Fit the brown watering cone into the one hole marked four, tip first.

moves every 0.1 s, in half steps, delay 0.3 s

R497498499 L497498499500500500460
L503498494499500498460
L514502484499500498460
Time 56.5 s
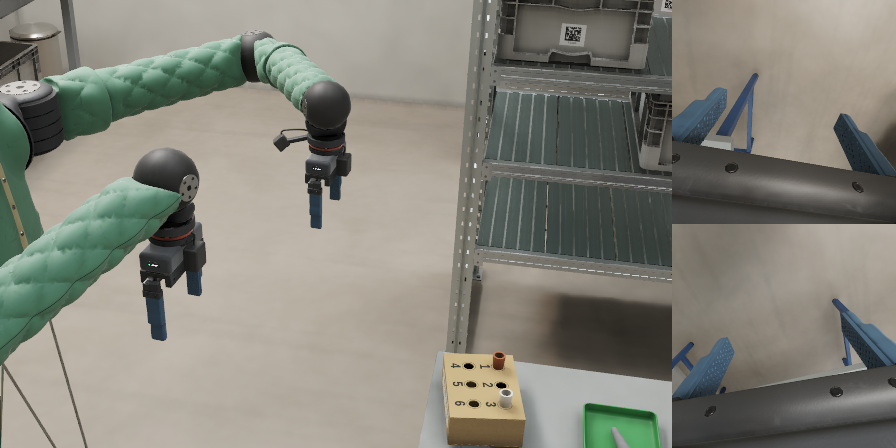C528 R442694541500600500528500596110e365666445 L493711654500600500527500596110e448673771

L529506469500502496460
L544510451498502492472
L557514438497502490500
L565516431497502490500e548508429
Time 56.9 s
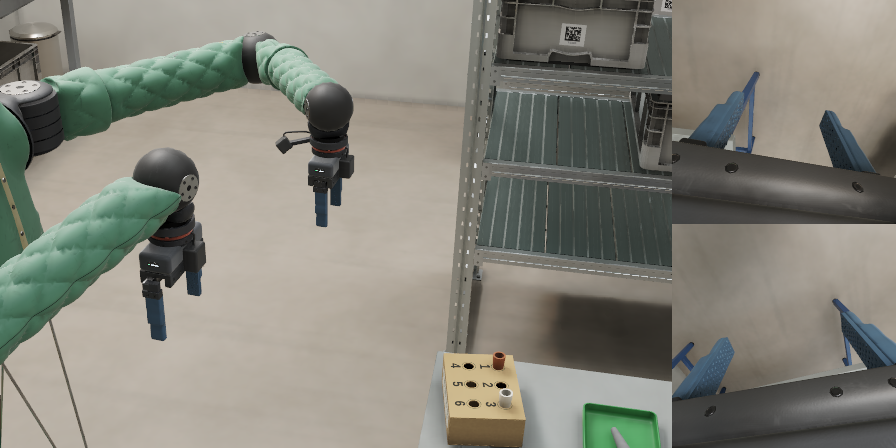C528 R442694541500600500528500596110e365666445 L496712651501600500528500596068e450673769

L570518424496502488500e548506424
L570516424495502487500
L572516423495502487500
L573514425495502487500
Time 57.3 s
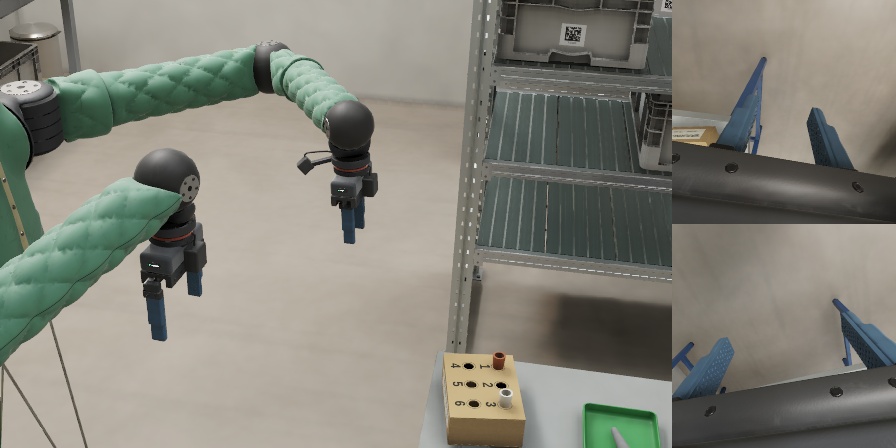C528 R442694541500600500528500596110e365666445 L509716638507600498529500596051e458674758

L573516425497502486500e538510418
L573518425497502486500e538510414
L571518425495502487500e533512414
L571518425495502487500
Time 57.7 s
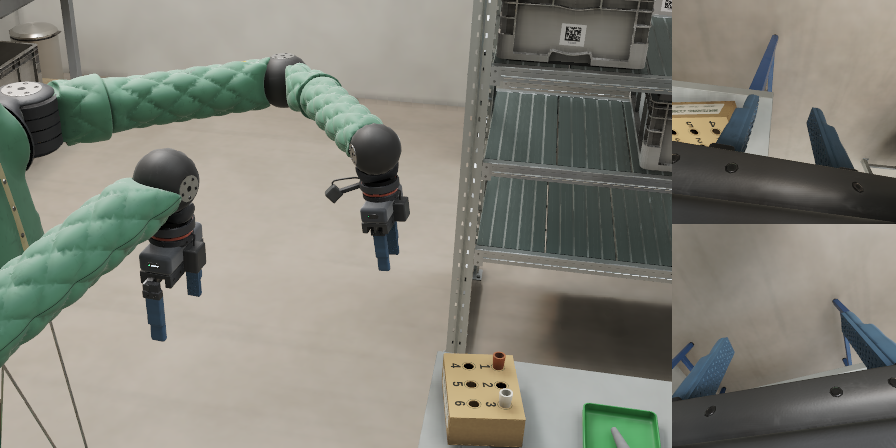C528 R442694541500600500528500596110e365666445 L525720621515599495531500595051e466676743

L573514425495502487500
L571514425496502488500
L566514433496504488500e521514412
L557510442496502488500e514512424
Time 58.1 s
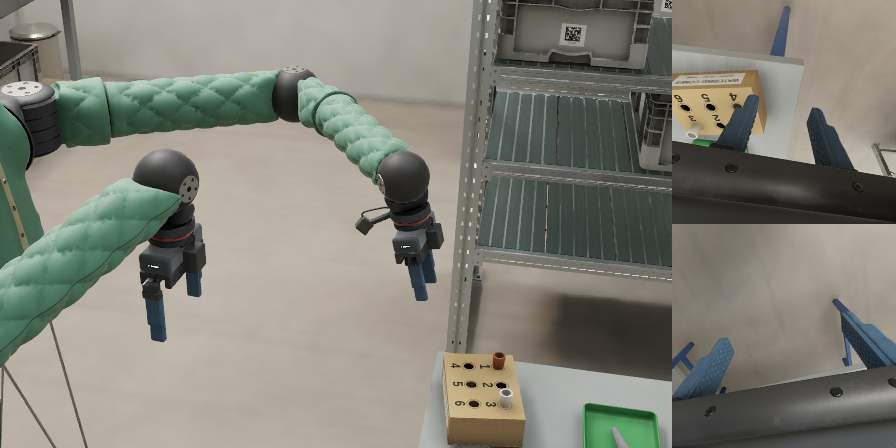C528 R442694541500600500528500596110e364666445 L541725605523597492532500595051e473677726

L544506456497502490500e511512435
L528504471
L514502488498500496500
hold
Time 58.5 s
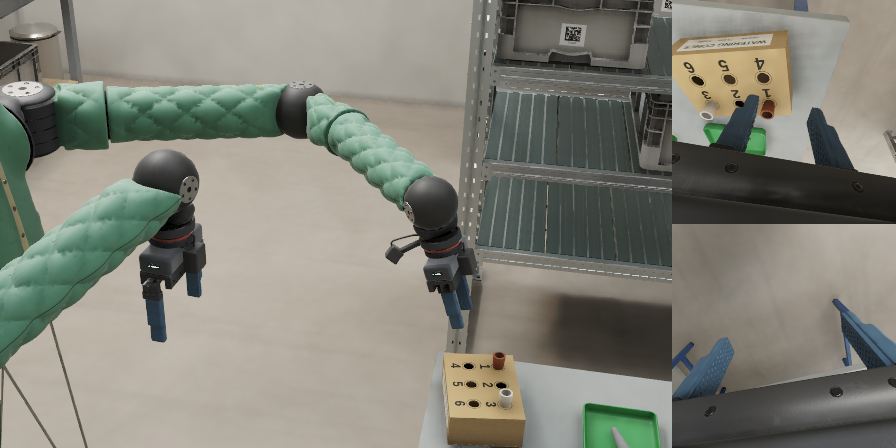C528 R442694541500600500528500596110e364666445 L555728590530595489534500594051e477679710

hold
L499496503
hold
L500498500
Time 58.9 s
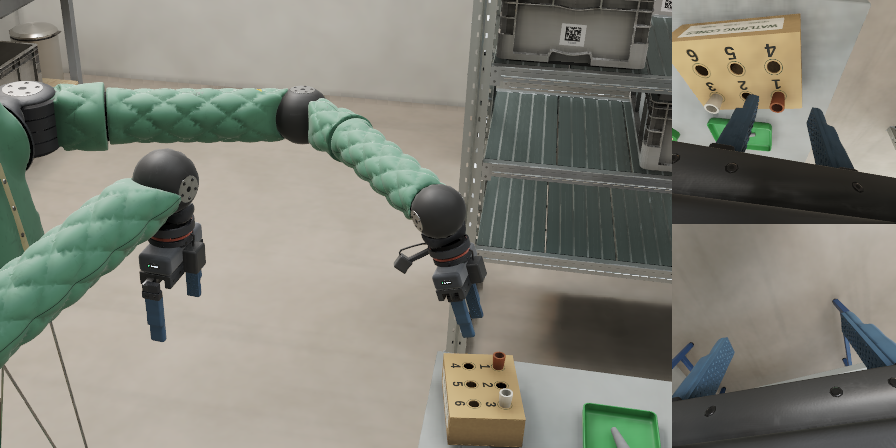C528 R442694541500600500528500596110e365666445 L558729587532594489534500594051e477680705

L508506498
L518514495
L528526489
L534532484499500498500
L534532487
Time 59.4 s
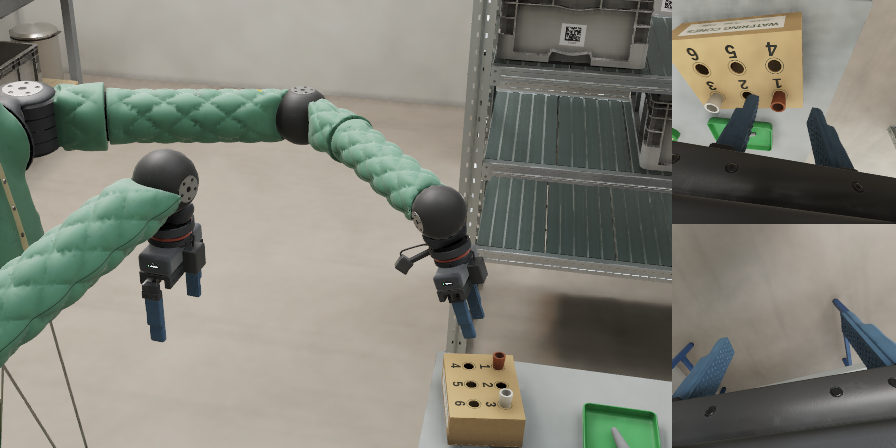C528 R442694541500600500528500596110e364666445 L558730587532594489534500594051e478680704

L527528490
L520528494
L512526498e503518462
L508522498
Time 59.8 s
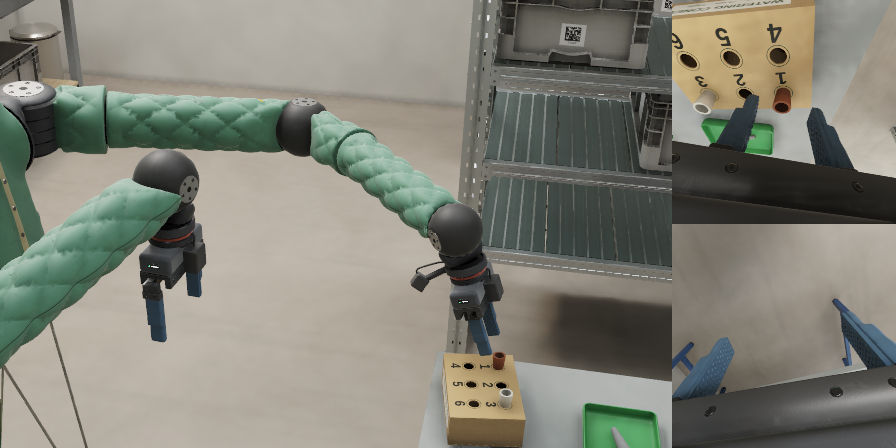C528 R442694541500600500528500596110e365666445 L566737584532594489534500594051e478684697

L506516499
L503508501
hold
hold
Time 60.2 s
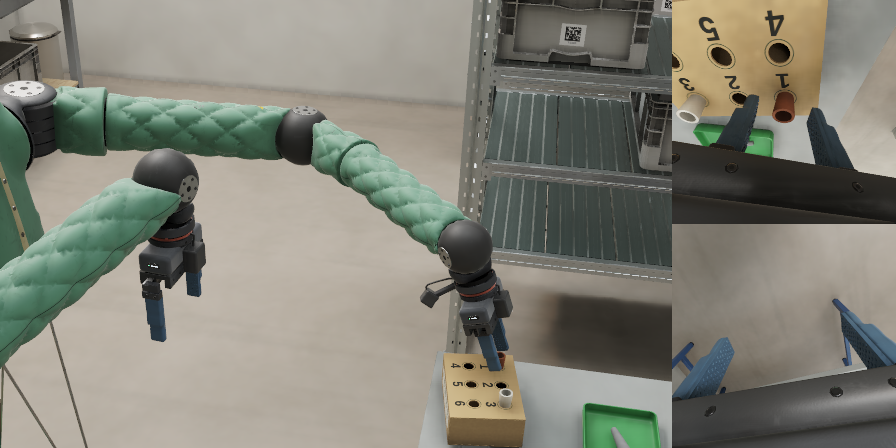C528 R442694541500600500528500596110e365666445 L569743582532594489534500594051e478687693

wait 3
L497494504
hold
L497494504
L497496504
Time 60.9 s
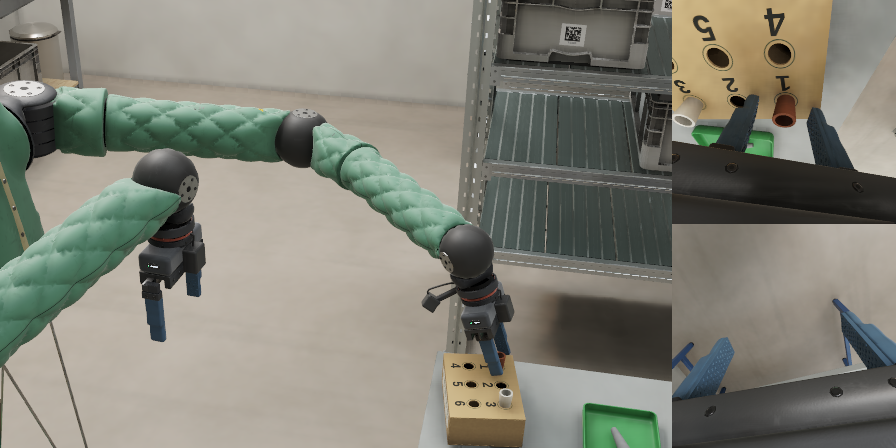C528 R442694541500600500528500596110e364666445 L570745582532594488534500594051e478688692

hold
L499498503500500500462
hold
L496496502
hold
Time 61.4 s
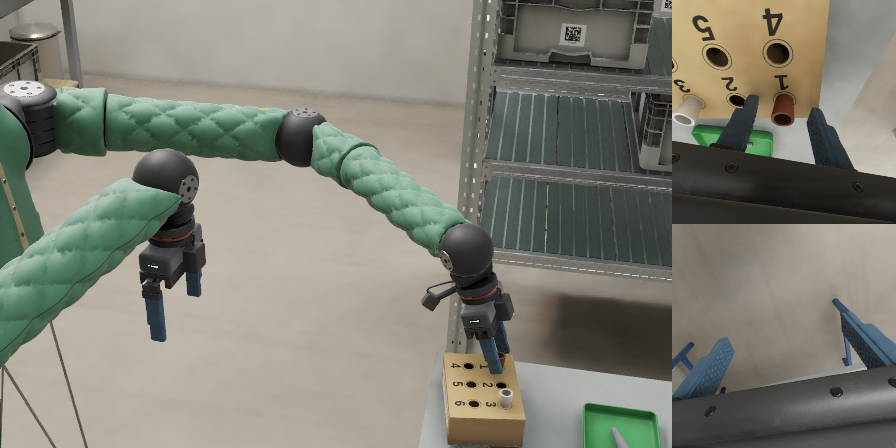C528 R442694541500600500528500596110e365666445 L570744582532594488534500594051e478687693

hold
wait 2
L499486503
L499472503
L496458502
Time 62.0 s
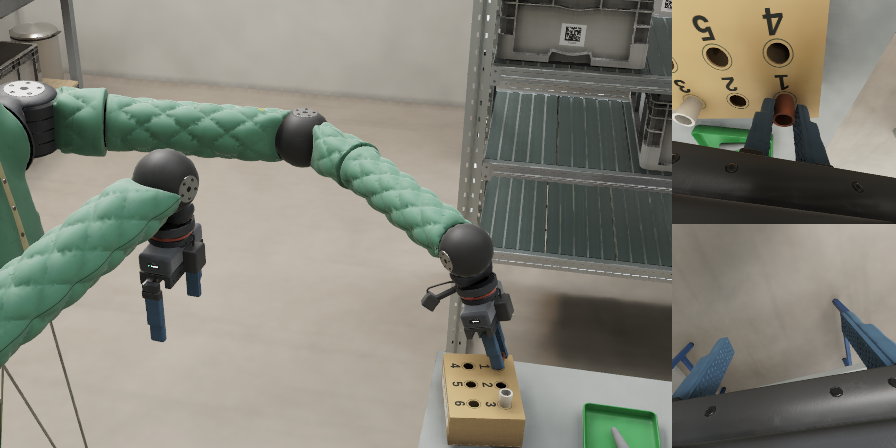C528 R442694541500600500528500596110e364666445 L570744582532594489534500594021e478687693

L496446502
L497440504e504474478
L496440502
L480452501
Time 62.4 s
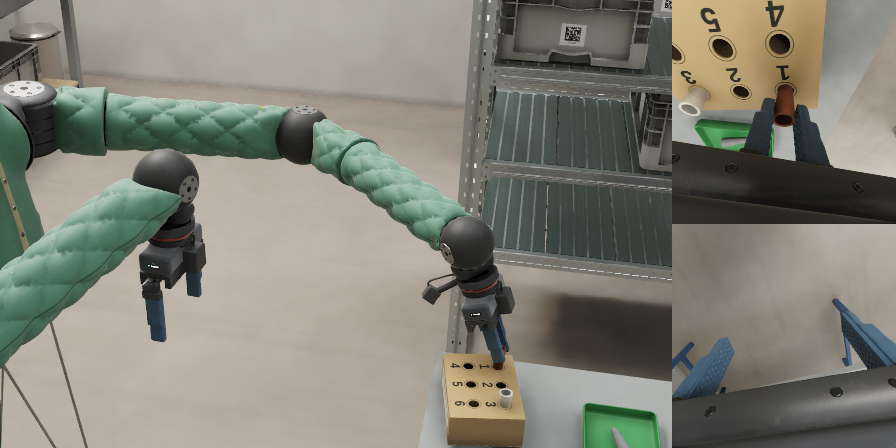C528 R442694541500600500528500596110e364666445 L570740582532594488534500594021e478685693

L461468503
L448484505
L446496504
L459510504
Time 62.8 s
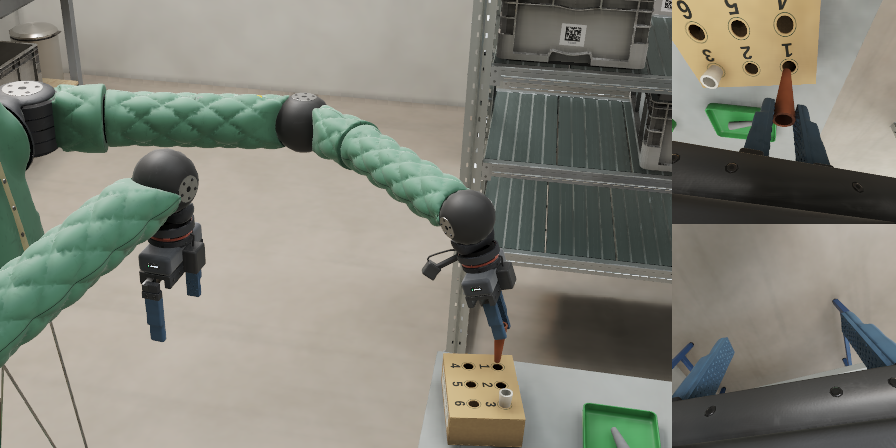C528 R442694541500600500528500596110e364666445 L568728582532594488534500594021e478679694

L479516502
L492514502
hold
hold
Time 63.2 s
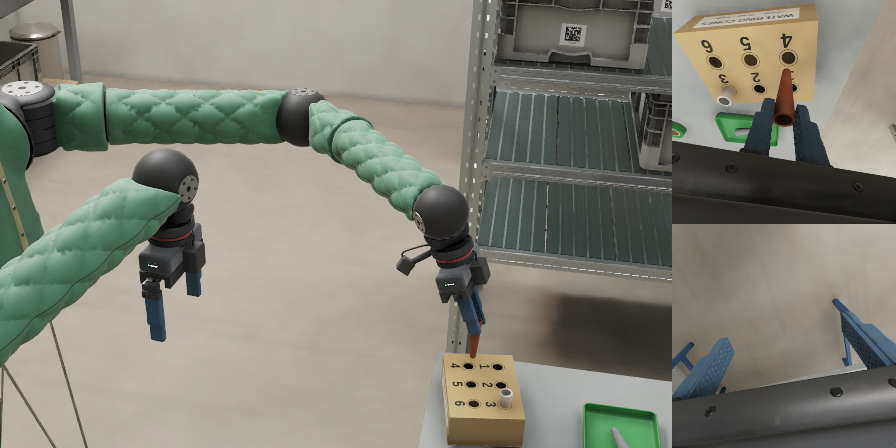C528 R442694541500600500528500596110e364666445 L558728583533594488534500594021e478680700

hold
hold
L497510504
L499524503e500516487
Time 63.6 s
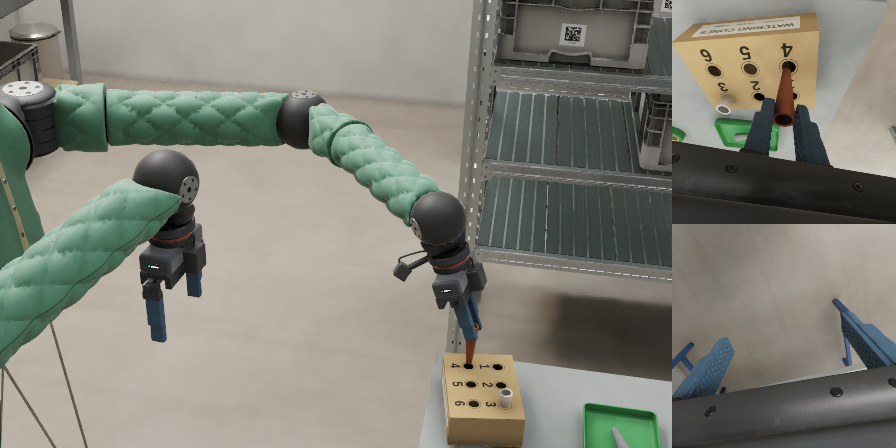C528 R442694541500600500528500596110e364666445 L557730582532594489534500594021e478681700

L499532503e500518487
L499534503
L497536504
L496532502
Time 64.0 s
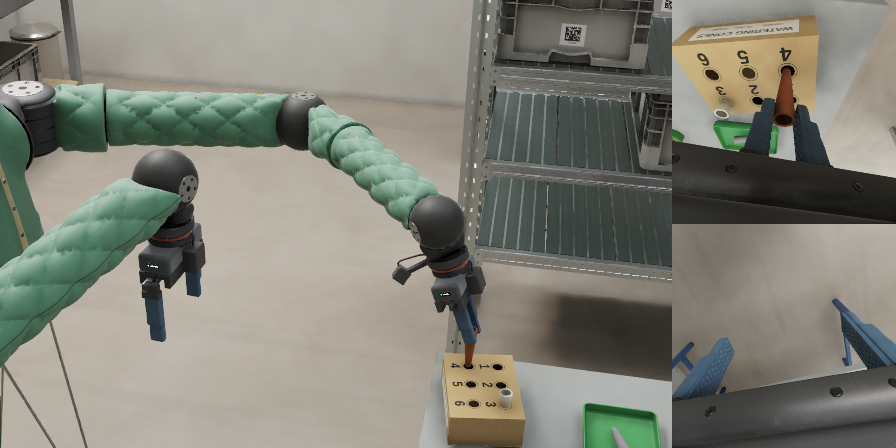C528 R442694541500600500528500596110e364666445 L557733583532594489534500594021e478682701

L496526502
L499516503
L499512503
L498510501
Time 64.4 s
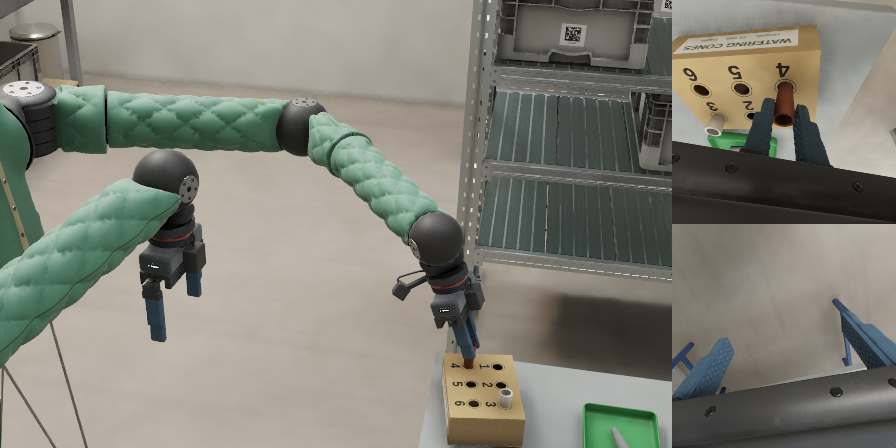C528 R442694541500600500528500596110e364666445 L557741583532594489534500594021e478686701

L496506502
hold
hold
hold
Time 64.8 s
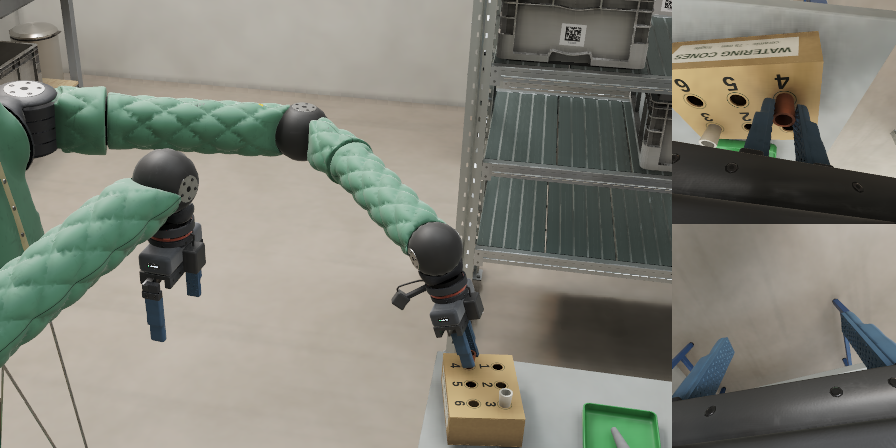C528 R442694541500600500528500596110e364666445 L557745583532594488534500594021e478688700

L499498503500500500525
hold
hold
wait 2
R497496504
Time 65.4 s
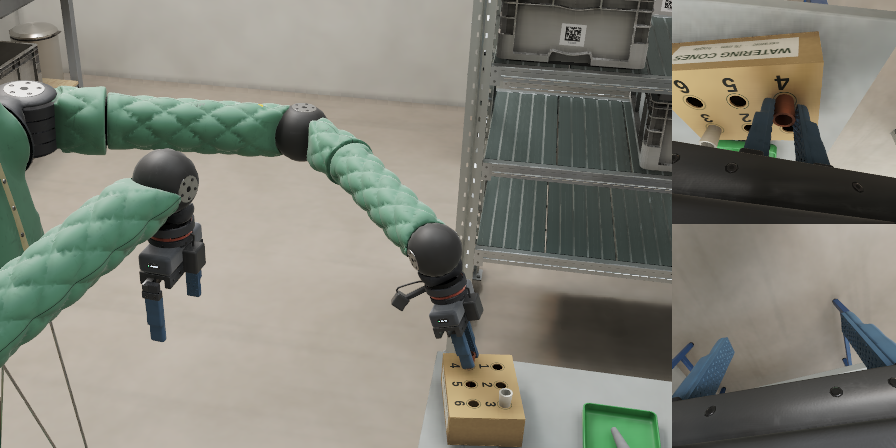C528 R442694541500600500528500596110e365666445 L557745583533594488534500594024e478688700

L497490504
L497476504
L496458502e504484482
L495442503e502476487
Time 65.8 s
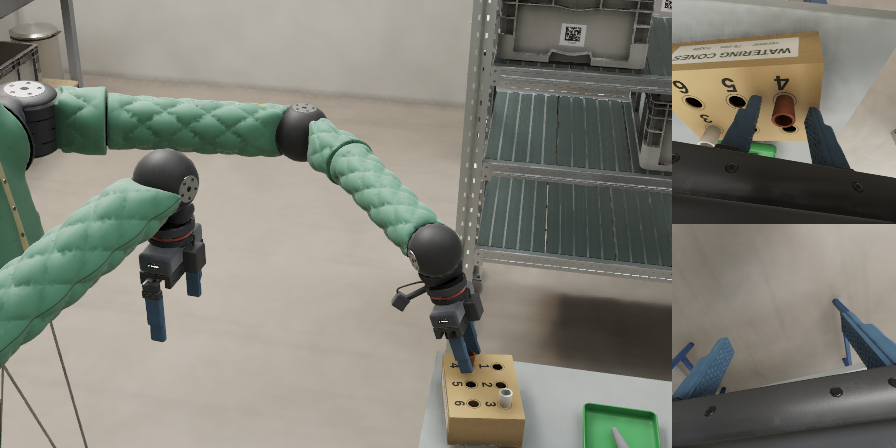C528 R442694541500600500528500596110e365666445 L557745583533594489534500594046e477688700

L486430508e501476497
L467430515e501478506
L455434517e498478517
L453436518
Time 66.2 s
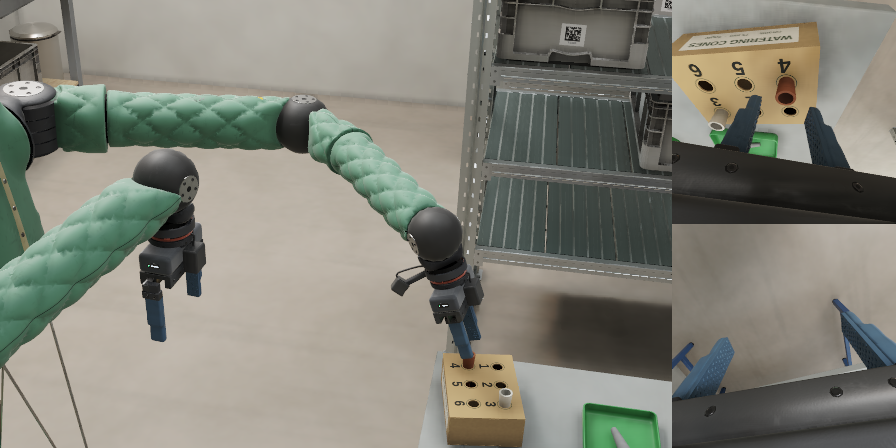C528 R442694541500600500528500596110e364666445 L556735583533594488534500594046e478684701

L461448516
L470466512
L483478507
hold
